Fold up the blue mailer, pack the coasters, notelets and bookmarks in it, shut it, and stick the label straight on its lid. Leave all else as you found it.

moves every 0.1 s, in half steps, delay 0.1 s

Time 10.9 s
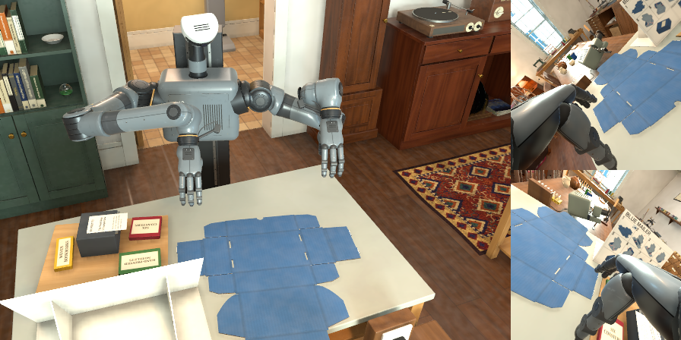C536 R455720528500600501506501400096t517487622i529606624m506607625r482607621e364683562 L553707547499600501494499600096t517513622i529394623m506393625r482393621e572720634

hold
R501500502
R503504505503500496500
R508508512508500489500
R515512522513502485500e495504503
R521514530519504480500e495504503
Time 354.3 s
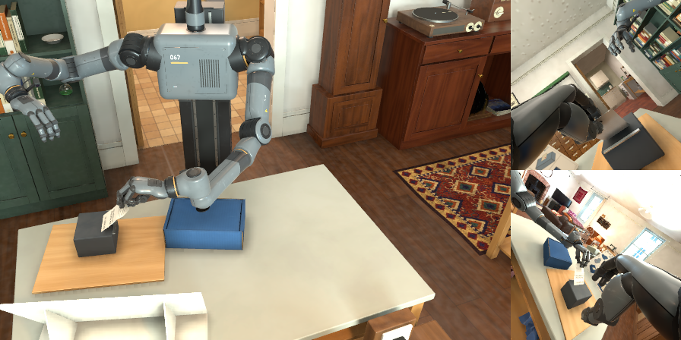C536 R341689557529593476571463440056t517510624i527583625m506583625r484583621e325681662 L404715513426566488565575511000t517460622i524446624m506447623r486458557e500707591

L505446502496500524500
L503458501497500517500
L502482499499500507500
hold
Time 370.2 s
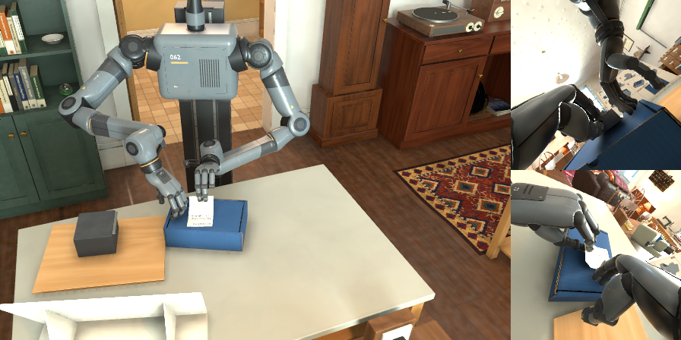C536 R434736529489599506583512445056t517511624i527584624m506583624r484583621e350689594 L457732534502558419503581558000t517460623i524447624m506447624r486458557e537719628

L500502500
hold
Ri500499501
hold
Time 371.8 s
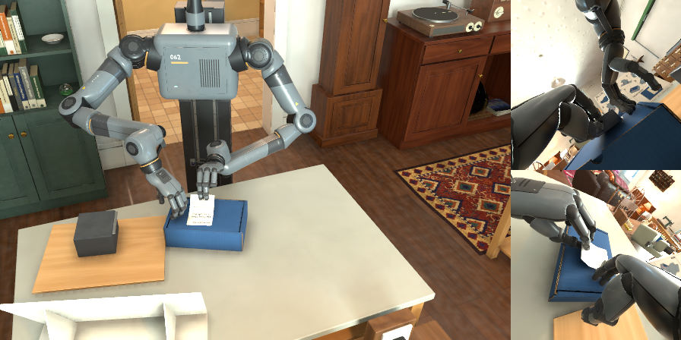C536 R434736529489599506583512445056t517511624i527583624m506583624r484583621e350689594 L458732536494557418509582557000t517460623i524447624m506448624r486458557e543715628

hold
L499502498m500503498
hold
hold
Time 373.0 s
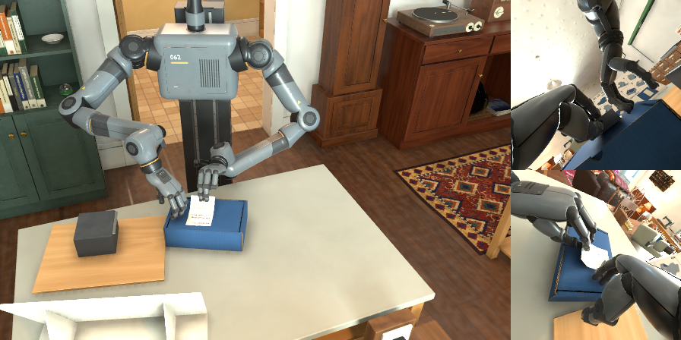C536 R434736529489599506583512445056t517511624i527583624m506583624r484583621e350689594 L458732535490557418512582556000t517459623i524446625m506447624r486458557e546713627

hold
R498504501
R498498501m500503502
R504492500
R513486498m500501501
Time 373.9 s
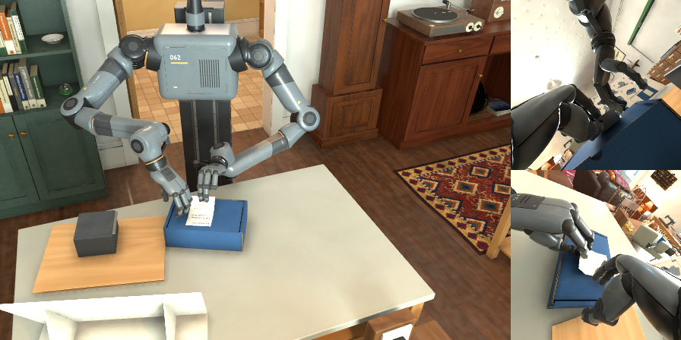C536 R440733527488599508582514445057t517511624i527583624m506584625r484583621e355688589 L458733535490557419512582556000t517459623i524446625m506447624r486458557e546713627

R550502483500502500500
R546502485
R527500492
R508500498
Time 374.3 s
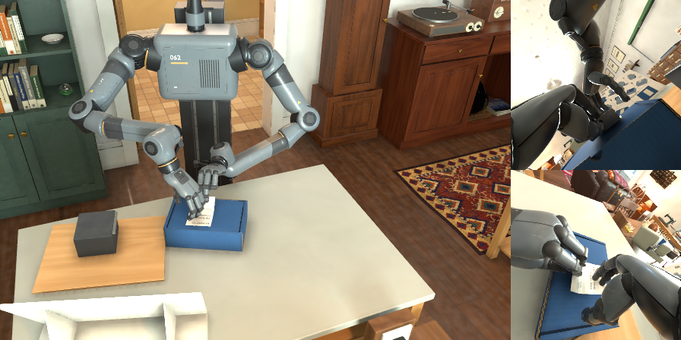C536 R450733524488599508582514444056t517511624i527583624m506584625r484583621e363688585 L458733535490557419512582556000t517460623i524447625m506448625r486458557e546713627

hold
hold
hold
hold
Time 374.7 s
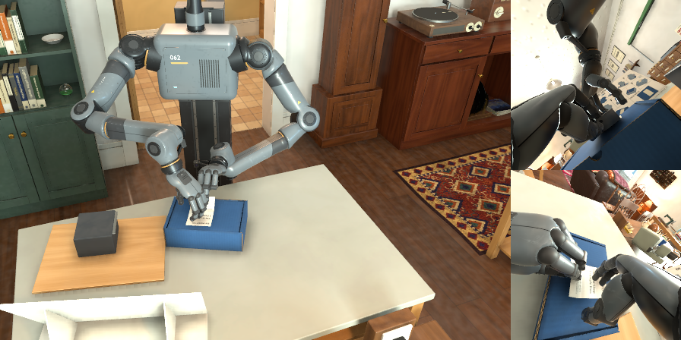C536 R450733524488599508582514444056t517511624i527583624m506584625r484583621e363688585 L458733535490557419512582556000t517460623i524447625m506448625r486458557e546713627

R497500499500502500500
hold
hold
hold
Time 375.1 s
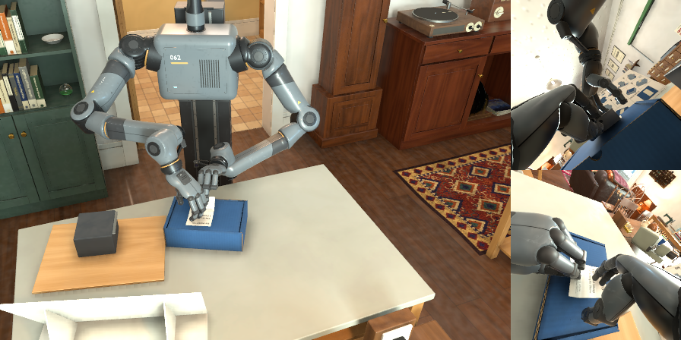C536 R450733524488599508581514443056t517511624i527583624m506584625r484583621e363689585 L458733535490557419512582556000t517460623i524447625m506448625r486458557e546713627

R500506500
R500512500
R501516502
R501516502
R500516500500498500500
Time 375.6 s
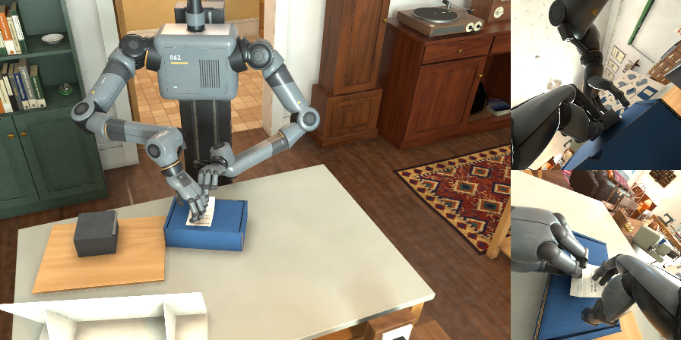C536 R450735524489599508581514443055t517511624i527582624m506583625r484583621e363690586 L458733535490557419512582556000t517460623i524447625m506448625r486458557e546713627

R498520501i500501501
Ri500502501m500501500
Ri500503501
Ri500504501
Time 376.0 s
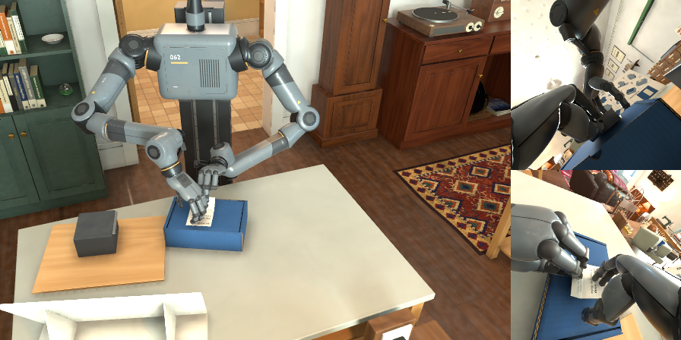C536 R451736524490599507582512444054t517511624i527580624m506582624r484583621e363690586 L458733535490557419512582556000t517460623i524447625m506448625r486458557e546713627

Ri500505501m500502500
Lt501494498i500504498
R497520504i501506501 Lt500498499i500501499m500501499
R497522504 Lt500501500i500499500m500499500
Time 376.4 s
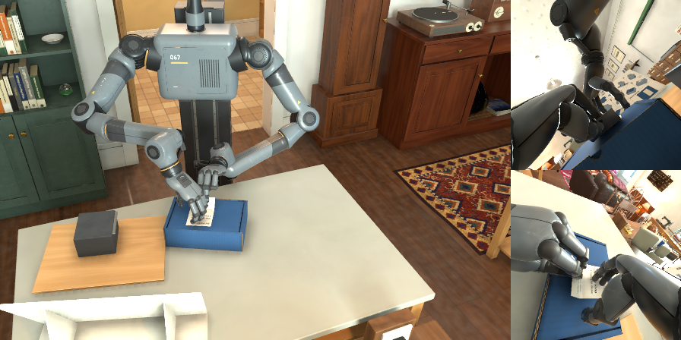C536 R451736524491599507582512444055t517511624i527580625m506584624r484583621e363690586 L458733535490557419512582556000t517461623i524447624m506448625r486458557e546713627

Ri501507501m500499500 Lt500501500i500498500m500498500
L501498502t500501500i500497501m500497501
Ri501508500 L500498504t500501499i500497500m500497500
Ri501509500 L502498508t500504499i501493500m500493500r500501501
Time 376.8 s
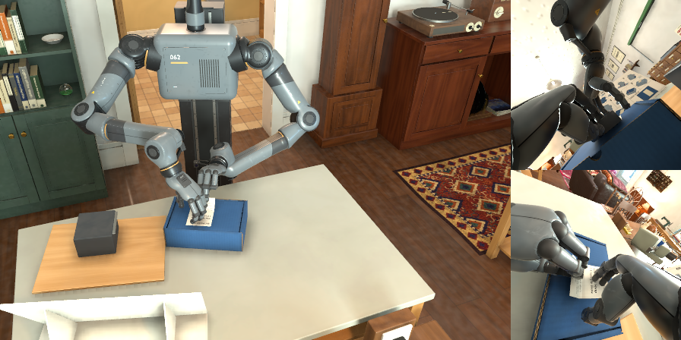C536 R450736524491599506582511444055t517511624i527580625m506583624r484583621e363690586 L458733535490557418512582556005t516467624i524444625m506445625r486458557e546713627

L503496510t501509499i501490500m500489500r500501505
Ri501510500m500501500 L502494513t501508499i501492500r500502506
L501492517t500506499r500502506
Ri501509500 L501490521r500501505
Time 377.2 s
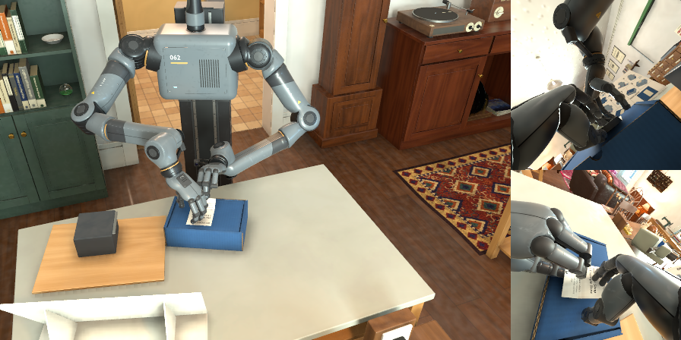C536 R451736524491599507582511444056t517511624i527583625m506582624r484583621e363690586 L459732537490557418512582556025t517476623i525435624m506435625r487460563e547713628

L500490522
Rm500501501 L500492522t500499499r500499502
Rm500501501 L500490522t500497499
L500490522t500496499r500500501
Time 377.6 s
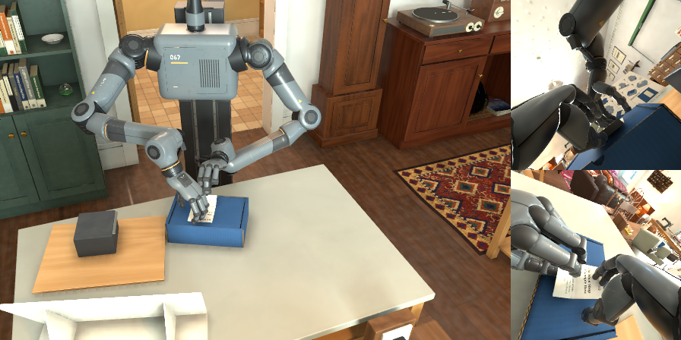C536 R451736524491599506583511445057t517511624i527586625m506582624r484583621e363690586 L459730541490557418512582556028t517479623i525435624m506435625r487460566e548712630

Rm500502501 L499494516t501494499
Ri500503501m500503501
Ri500502501 L499496507t501493499
hold
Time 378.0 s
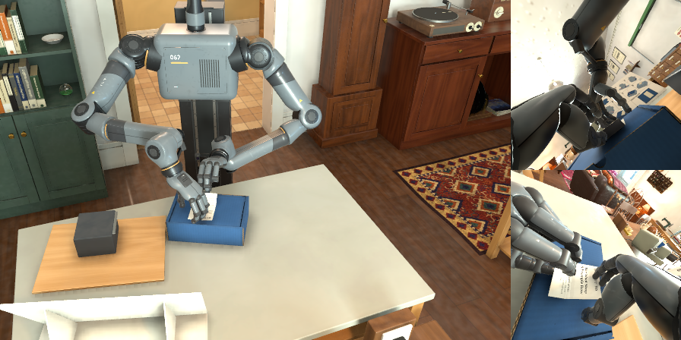C536 R451735524491599506583511445057t517511624i527586625m506582625r484583621e363690586 L459730542490557418512582555025t516477623i525435624m506435625r487460567e548712631

Ri500501500m500503500 L499498503504500500500t501493499
L499500498517500499500
Ri500500499m500503500 L499502494530500499500t501496500
Ri500499500 L501506488537500498500t500500501e498498492
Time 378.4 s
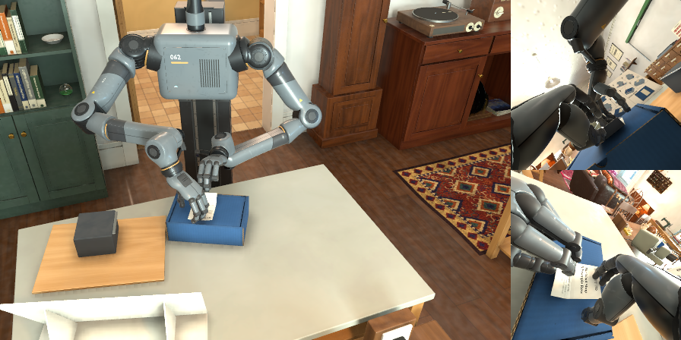C536 R451736524491599506582511444058t517511624i527587625m506584624r484583621e363690586 L459730543490566425513575565020t517471623i525435624m506434625r487460567e548713632

Ri500497500 L500508487539500497500e496498482
L499508489539500497500e494498478
Ri500496501 L500508491536498496500e492498475
L499506489536498496500
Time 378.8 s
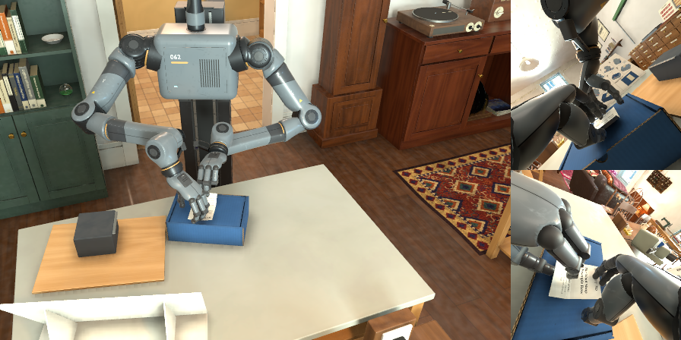C536 R451736524491599506582511444058t517511624i527587624m506583624r484583621e363690586 L459732542492584447514554583020t517472624i525435624m506434625r487460567e547712627

Ri500495501m500503501 L497506490537500498500
Ri499495501 L498508492537500498500
Ri499494500 L499508494536500496500
L499504498525500497500
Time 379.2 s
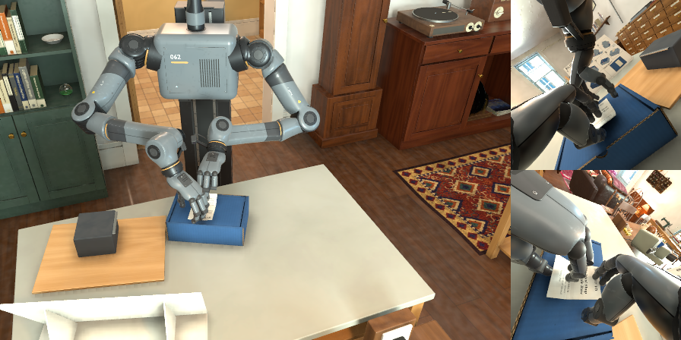C536 R451735524491599506582511444058t517511624i527586625m506584625r484583621e363690586 L459734541494596471516529594020t517472624i525435624m506434625r487460567e545711620

Ri499494500 L499502503515500499500
Ri499493500m500502501
hold
hold
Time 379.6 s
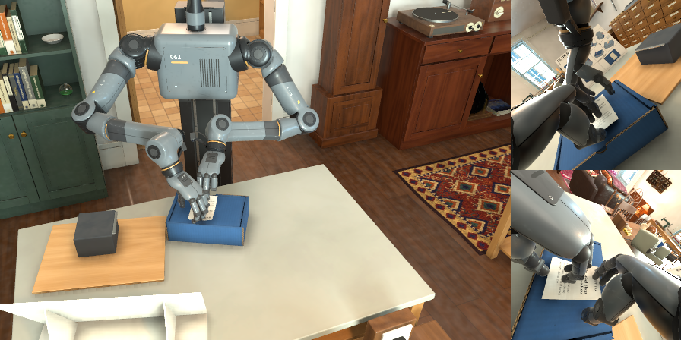C536 R451736524491599506582511444057t517511624i527585625m506583624r484583621e363690586 L459734542494597478516523596020t517472624i525435624m506434625r487460567e544711619

Ri499492500
hold
Ri499492500 L500504496
L499504494
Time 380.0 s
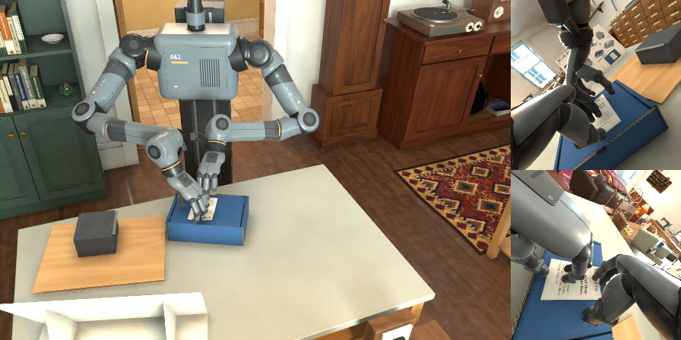C536 R451736524491599506582511444055t517511624i527581625m506583624r484583621e363690586 L459734542494597478516523596020t517472624i525435624m506434625r487460567e544711619

L499504494
Ri500497500
Ri500498500
Ri500499500
R490516498 L501494497
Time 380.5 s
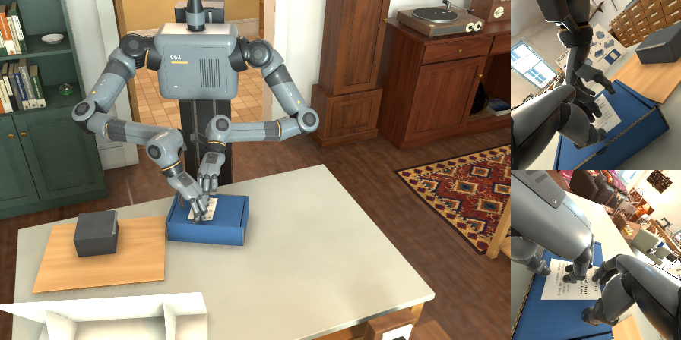C536 R451736524491599506582511444055t517511624i527580625m506584624r484583621e363690586 L459734542494597478516523596020t517472624i525435624m506434625r487460567e544711618

R488504499i500500501 L507484497
R491496500504506505500i500501500 L515480495504504498500e518482491
R500490500502512504500i500503500 L519486493508516494500
R508486503502522504500m500499501 L527490492512526492500
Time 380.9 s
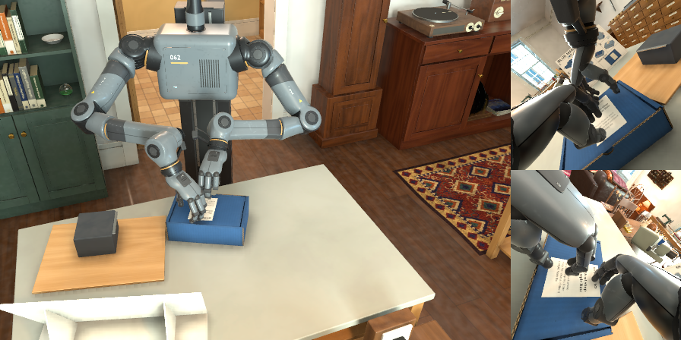C536 R450734524489599508579513441056t517511624i527581625m506586625r484583621e363690586 L462731541495598481522520596020t517472624i525435624m506434625r487460567e548707617

R514488507502530504500i500502500m500498500 L535494490514530491500
R518492509500536504500m500498499 L545496487515532490500
R520494508500538504500 L551498487515532490500
R522496509499538503500 L555498485515532490500
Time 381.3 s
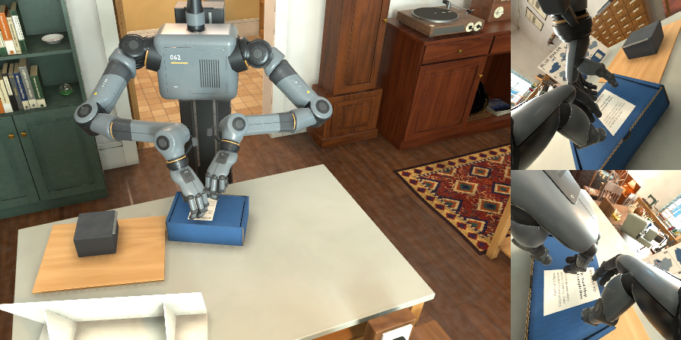C536 R454732526489599511561516422056t517511624i527583625m506583625r484583621e367691585 L471730539499600492545507589020t517472624i525435624m506434625r487460567e557696615

R523498511499536503500 L557500484515532490500
R523500511499536503500 L555500485516532492500
R520500508500536504500 L549502487516530492500
R517502507502536504500 L539504488515530490500
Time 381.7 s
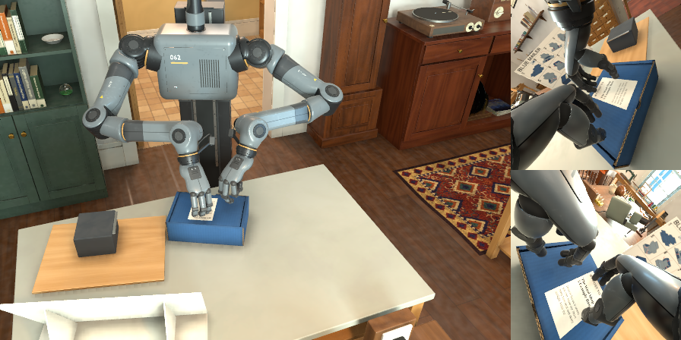C536 R459732528490598514533517407056t517511624i527583625m506583625r484583621e374694584 L485731536507600504567492574020t517472624i525435624m506434625r487460567e563683613

R514502507501538502500e532502493 L529506491515532490500
R509506505499530503500 L517510494513526494500
R506512504499516503500 L510518497
R504518503 L503526501
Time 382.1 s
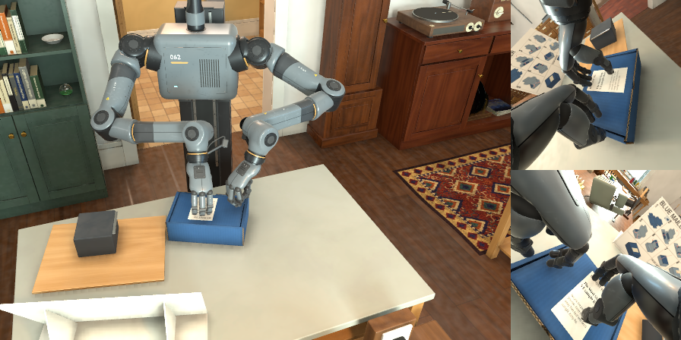C536 R461733529491598516515517403056t517511624i527583625m506583625r484583621e379695583 L488733535512599510577485562020t517472624i525435624m506434625r487460567e563680610

R500520500 L499528503499500498500
R498516510500500500500 L498520501
R500514533
R504514549 Li500498501m500499500
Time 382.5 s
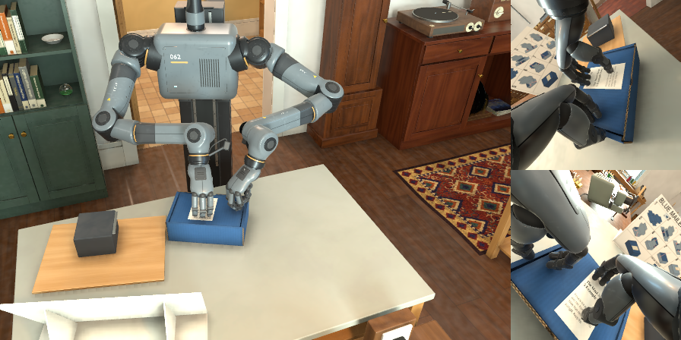C536 R461735532492599515514516402057t517511624i527585625m506583625r484583621e379696585 L488736535512599509577485562019t517472624i525437624m506436624r487460567e562682610

R505514553 L501510502m500498500
R505514553 Li500497501
R505512553i500496500 Li500496502
R504512554 Lm500498501
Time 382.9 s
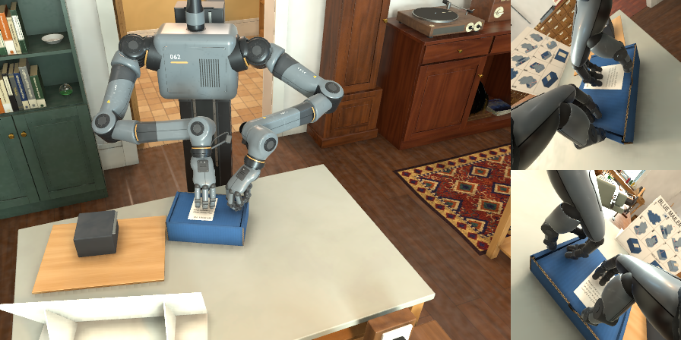C536 R463735544492599514514515402057t517511624i527585625m506583625r484583621e377700588 L488736534512599509577485562019t517472624i525437624m506435624r487460567e562682610

R501512553i500495500e493510508 Li500495502
R492510544 Li501494501m500500501
R477510531i500495500 Li501493501
R466510516
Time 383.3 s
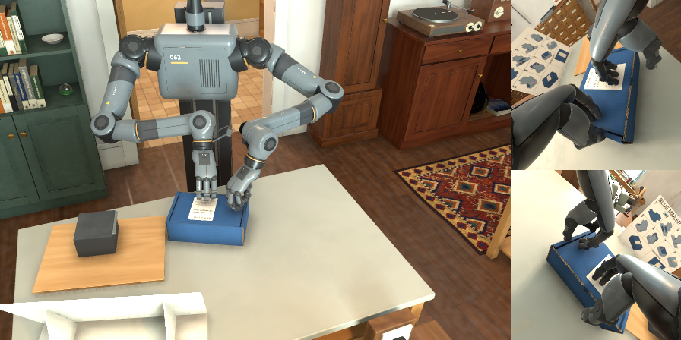C536 R461735551492599514515515402056t517511624i527583625m506583625r484583621e374702590 L488736535512599509577485562019t517472624i525437624m506434625r487460567e562682610

R460508504 Li501493501
R464508484 Li501493501
R475508466 Li501492501
R485506454i500503500 Li501493502m500499500
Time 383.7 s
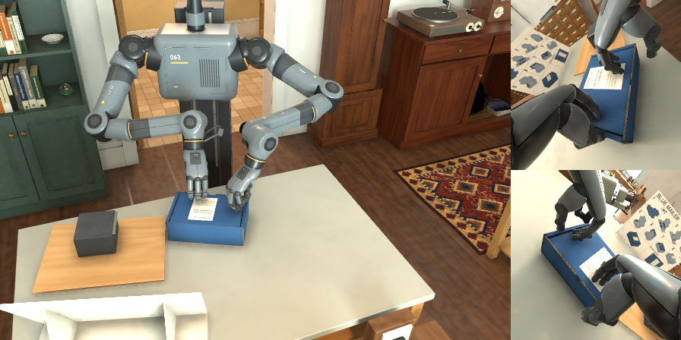C536 R454736549492599515515516402053t517511624i526576624m506583625r484583621e368701592 L488736535512599509577485562020t517472624i525435624m506435625r487460567e562682610

R491506449i501506501 Li501493502
R493506448i501508501
R492506446i501509501
R492508446i501511501 Li501493502
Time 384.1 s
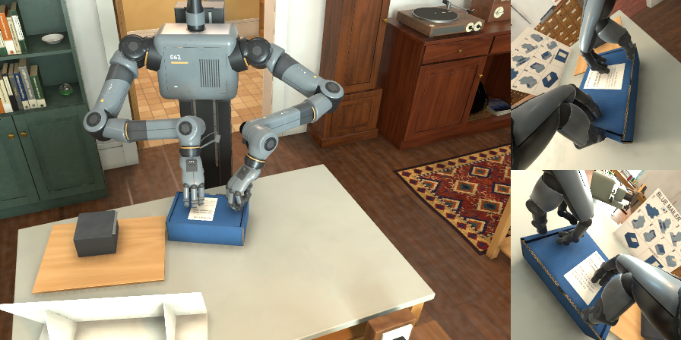C536 R453735539492598516515517403053t517511624i526577624m506583624r484583621e370699589 L488736535512599509577485562021t517472624i525435624m506434625r487460567e562682610

R494508445i501511500e508484485 Lm500501500
R495508456i501513500e506486488
R496510478i501512500e502494495
Ri501512500 Li501492501
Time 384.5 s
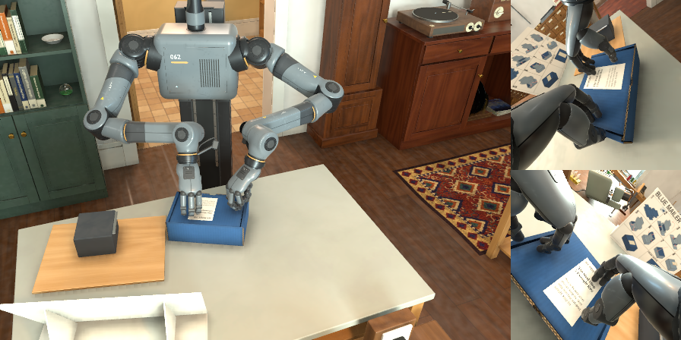C536 R452735531492598515515517403055t517511624i527580624m506583625r484583621e371696587 L488736535512599509577485562020t517472624i525435625m506435625r487460567e562682610

Ri501512500
hold
R498506496t500495500i502516499m500505500r500505500 L500508500t500505500i501487501m500495500
R498496496t500492500i502519499m500507500r499507500 L500500500t500511500i502480501m500489500
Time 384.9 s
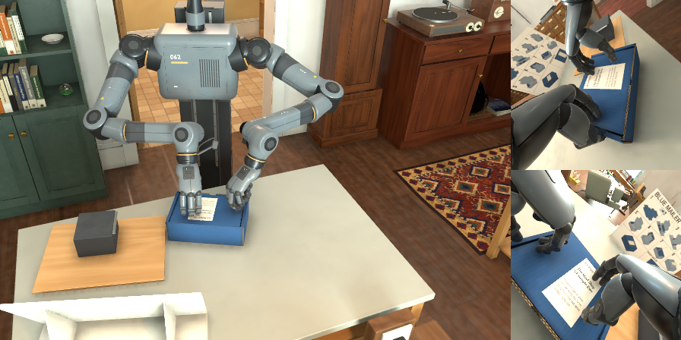C536 R452735531492599515515516402058t517510624i527586624m506584625r484584621e371696586 L488736535512599509577485562022t517473624i525434624m506434625r487460567e562682610

R496478495t500493500i502517498 L500488500t500511500i502477500m500489500
R492458497i501506499 L504478498i502481499
R485444505i499493501 L508468498i500496499
R472442516i499489502 L512460501i499508500
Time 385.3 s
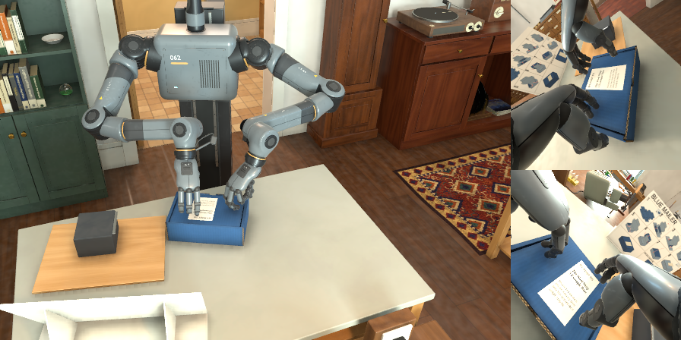C536 R450727530491598516515517403075t517503624i528600623m506590625r484590621e370694585 L489732534512599510577484562049t517483624i527411624m506423625r487460567e563679610

R460446523 L511466495503494505500i499511501
R453452527 L507480483507482514500
R449456529 L501492471509474518500i500504500
R448458531i500499500 L499496461509472520500
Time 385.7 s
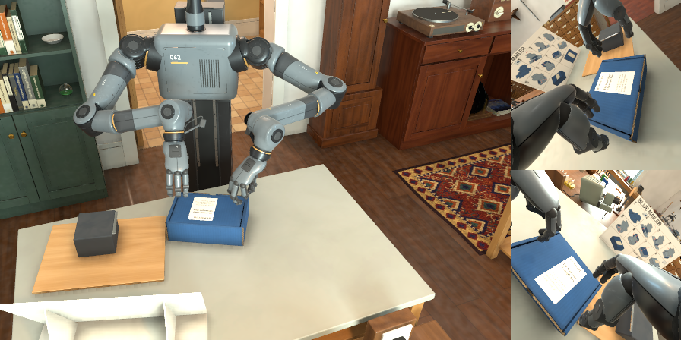C536 R440716536492598516515517403071t517503624i528591625m506590625r484590621e361692588 L490727531503599515570488570044t517484624i526422625m506423625r487460567e564678610

R461468525e465488515 L495498453510472522500
R481486511 L496500449510472522500
L497502444509472520500
L497504437508472521500
